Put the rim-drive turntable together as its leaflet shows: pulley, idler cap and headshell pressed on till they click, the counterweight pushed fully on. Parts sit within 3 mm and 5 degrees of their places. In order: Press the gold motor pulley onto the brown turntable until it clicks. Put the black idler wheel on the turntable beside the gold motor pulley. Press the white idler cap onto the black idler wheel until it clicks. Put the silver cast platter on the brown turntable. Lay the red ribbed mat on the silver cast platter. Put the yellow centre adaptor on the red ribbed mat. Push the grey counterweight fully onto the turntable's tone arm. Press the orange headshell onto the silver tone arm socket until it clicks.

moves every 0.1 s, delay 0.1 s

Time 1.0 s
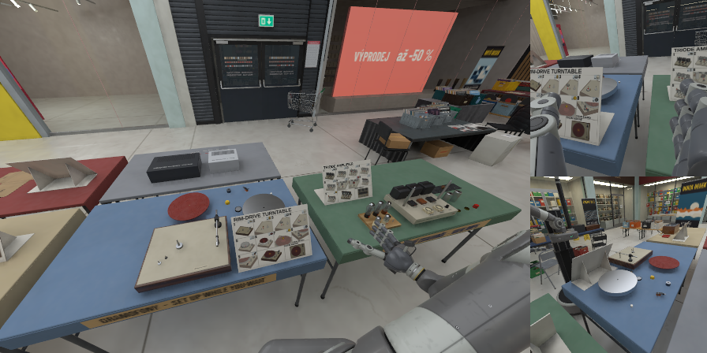C535 R612666372448507585585516550152t500408676i530590678m500590678r470590678e616572286 E499535

hold
R500498500
R500492500e500492500
R500485500e501485500
R500479500e500479500
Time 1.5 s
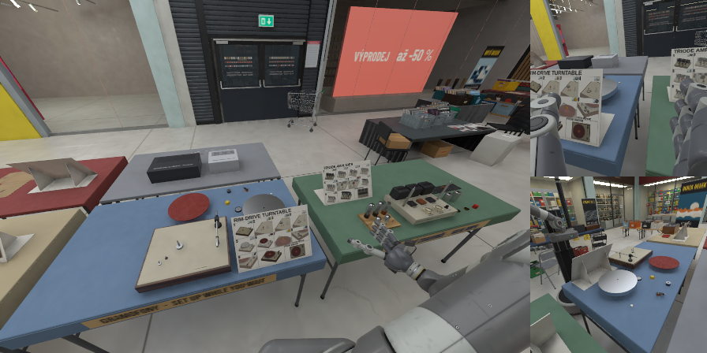C535 R612666372448507585585516550152t500408676i530590678m500590678r470590678e616572286 E499535

R500474500e497475499
R499475500e497476499
R499479500e499479500
R500481500e501481500
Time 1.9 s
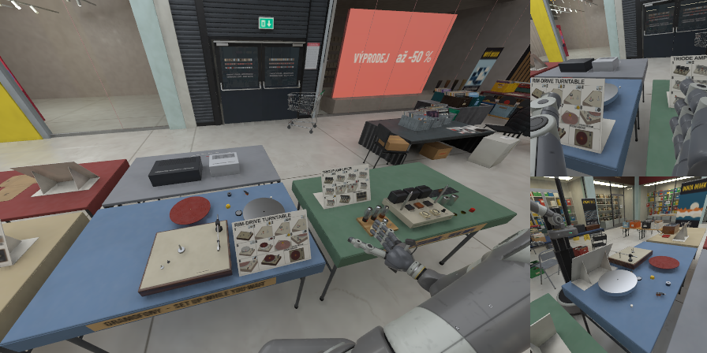C535 R612664372448507585585516550152t500408676i530590678m500590678r470590678e615570286 E499535

R501480500e500480500
R500480500e500481500
R499481500e500481500
R500482500e501482500
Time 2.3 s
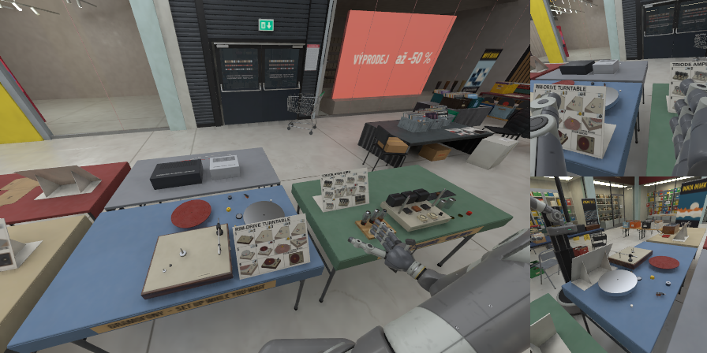C535 R612664372448507585585516550152t500408676i530590678m500590678r470590678e615570286 E499535

R500482500e501482500
R500486500e503485501
R500493500e503491501
hold
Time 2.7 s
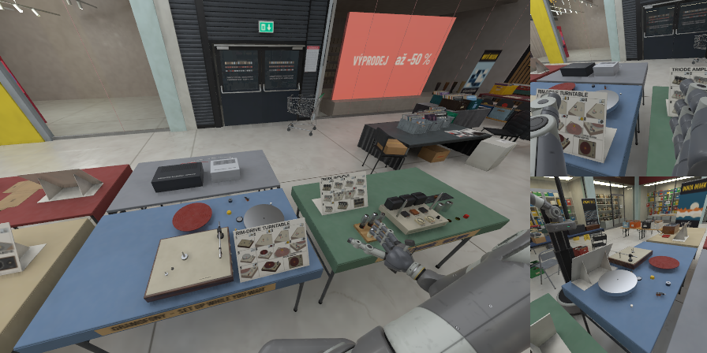C535 R612666372448507585585515550152t500408676i530590678m500590678r470590678e616572286 E499535

hold
hold
hold
hold
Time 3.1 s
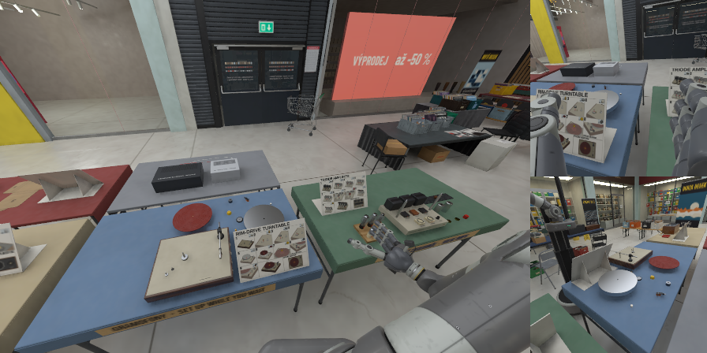C535 R612666372448507585585516550152t500408676i530590678m500590678r470590678e616572286 E499535

B501500503
B503500511
B507500521
R498500501 B510500530
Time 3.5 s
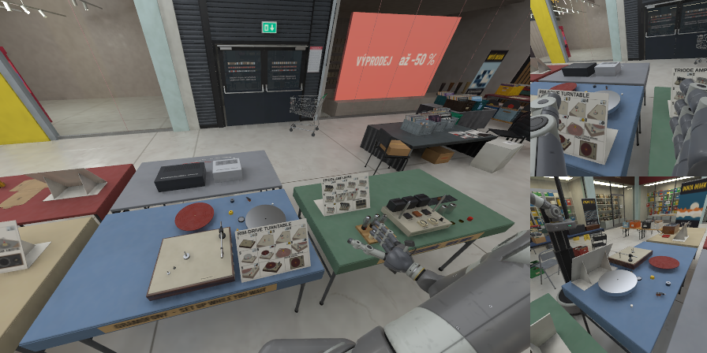C535 R612666372448507585585516550152t500408676i530590678m500590678r470590678e616572287 E499535

B512500539
B515501548
B518501556
R499500502 B520501561
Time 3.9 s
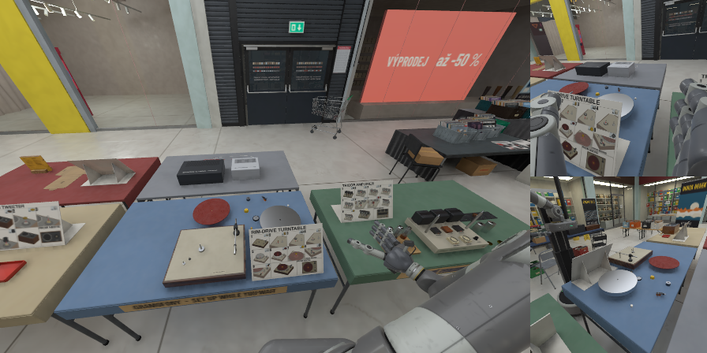C535 R612666372448507585585516550152t500408676i530590678m500590678r470590678e617572283 E499535

B521501567
B523502573
B524502577
B525502577
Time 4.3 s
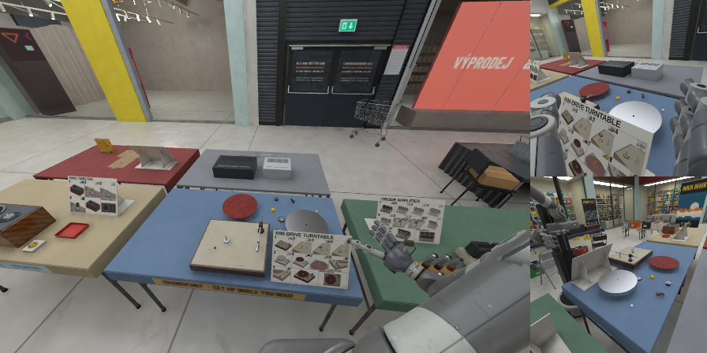C535 R612666372448507585585516550152t500408676i530590678m500590678r470590678e615572286 E499535

R499500500 B526502578
B526502579
B525502578
B524502575
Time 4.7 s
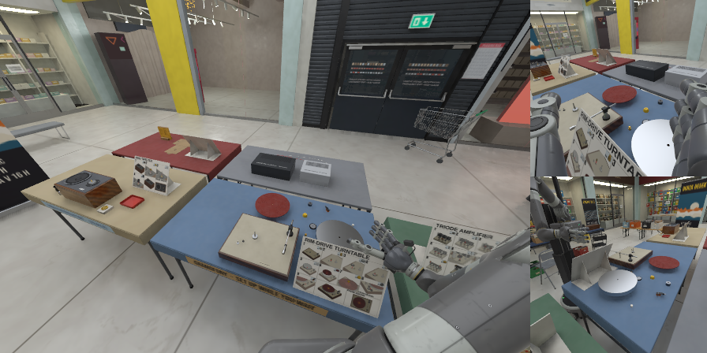C535 R612666372448507585585516550152t500408676i530590678m500590678r470590678e615572286 E499535

B523502571
B521502566
B519501560
B517501553
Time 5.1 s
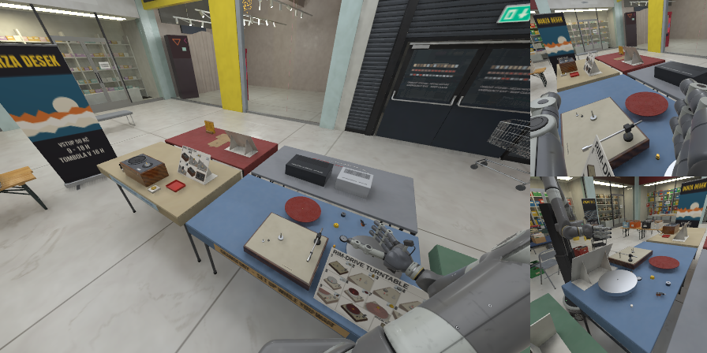C535 R612666372448507585585516550152t500408676i530590678m500590678r470590678e615572286 E499535

B515501546
B512501538
R501500499 B509501529
B506501520
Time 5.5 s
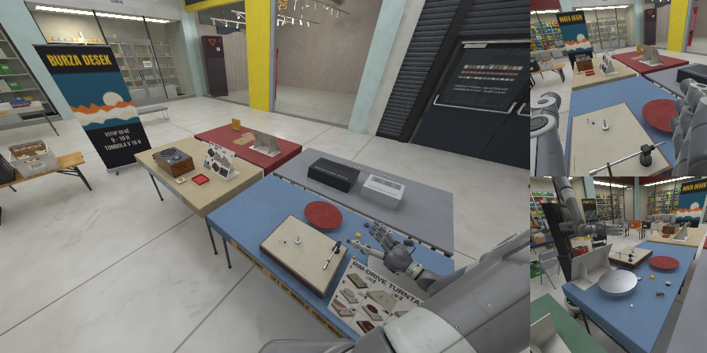C535 R612666372448507585585516550152t500408676i530590678m500590678r470590678e616572286 E499535

B503501510
R501499499 B503501500
B508501489
B516500477
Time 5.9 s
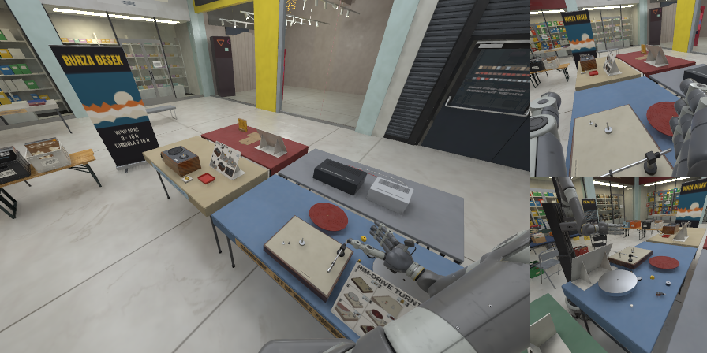C535 R612666372448507585585516550152t500408676i530590678m500590678r470590678e616572287 E499535

R501501502 B524500464
R501501501 B531499453
B537498442
R501500500 B543498434
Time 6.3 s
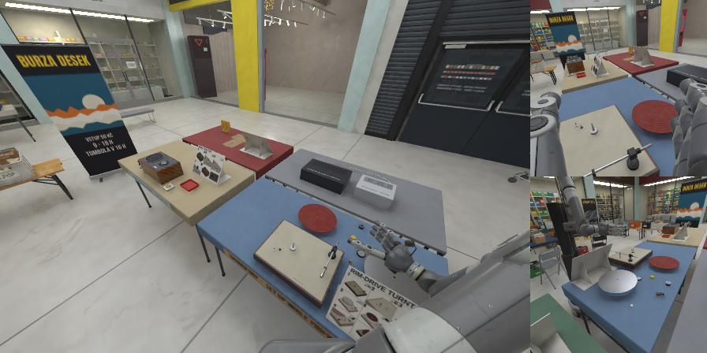C535 R612666371448507585585516550152t500408676i530590678m500590678r470590678e616572286 E499535

R501500500 B548497429
B551496423
B553496421
B555496421
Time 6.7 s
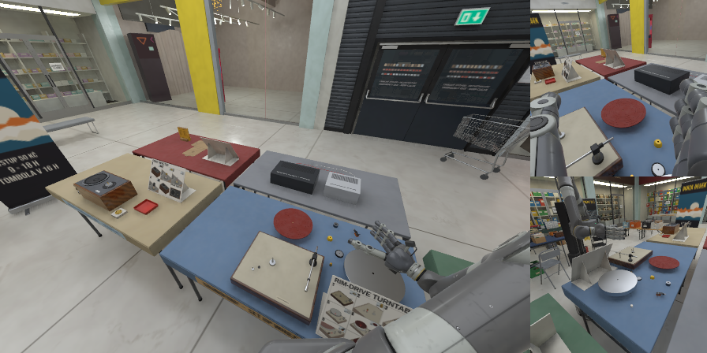C535 R613666371448507585585516550152t500408676i530590678m500590678r470590678e616572286 E499535

B555496421
B553496423
R501500500 B550496427
B547496433
